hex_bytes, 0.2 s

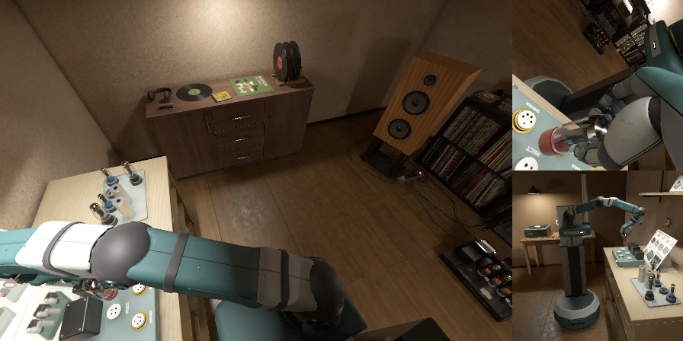R -436 634 148, 4 98 -20, 98 0 18, 31, tips 16 24 124, 21 70 125, 5 70 125. Base. Camera 1704, 0 75 66, 100 0 0

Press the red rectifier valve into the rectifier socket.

800800800800800800D3F8008008008008008008008008008038008C7
